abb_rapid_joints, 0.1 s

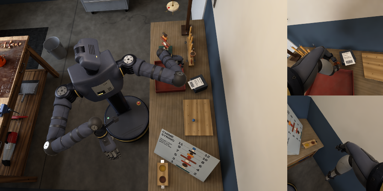R joints 93 31 -68 116 -115 105 -104, 497 -74 1262, 0 0 -100, 100 0 0, 96, tips 15 -12 123, 21 106 124, 4 106 125, -13 107 122, -28 104 102. L joints 95 37 114 138 -33 -91 -83, 122 581 1051, 42 3 -91, 7 -100 0, 0, tips 17 -36 124, 18 -55 126, 6 -45 63, -11 -43 56, -22 -42 50. Torso joints 821. Camera 783 125 2424, -39 7 -92, 43 90 -12
T_ROB_R: MoveAbsJ [93.4,30.7,-67.7,115.6,-114.7,104.8,-104.0], vmax, fine, tool0;
T_ROB_R: g_MoveTo 96.0;
T_ROB_R: Set_thumb [14.9,-12.0,123.1];
T_ROB_R: Set_index [21.1,105.6,124.2];
T_ROB_R: Set_middle [3.9,106.2,125.3];
T_ROB_R: Set_ring [-12.5,106.7,121.6];
T_ROB_R: Set_little [-28.1,104.4,102.2];
T_ROB_L: MoveAbsJ [94.5,37.4,113.6,138.1,-32.7,-90.6,-82.7], vmax, fine, tool0;
T_ROB_L: g_MoveTo 0.0;
T_ROB_L: Set_thumb [16.9,-35.8,124.1];
T_ROB_L: Set_index [17.6,-55.0,125.6];
T_ROB_L: Set_middle [6.1,-45.4,62.8];
T_ROB_L: Set_ring [-10.5,-43.3,55.6];
T_ROB_L: Set_little [-22.0,-41.8,50.5];
Set_torso [820.8];

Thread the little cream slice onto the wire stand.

T_ROB_R: MoveAbsJ [93.5,30.6,-67.7,115.6,-114.7,104.8,-104.0], vmax, fine, tool0;
T_ROB_L: MoveAbsJ [92.2,45.7,109.4,136.4,-36.9,-95.6,-81.8], vmax, fine, tool0;
T_ROB_L: Set_thumb [19.6,-52.9,118.0];
T_ROB_L: Set_index [19.4,-38.3,118.6];
T_ROB_L: Set_middle [6.1,-45.5,62.8];
T_ROB_L: Set_ring [-10.3,-42.8,55.9];
T_ROB_L: Set_little [-21.6,-41.8,50.4];
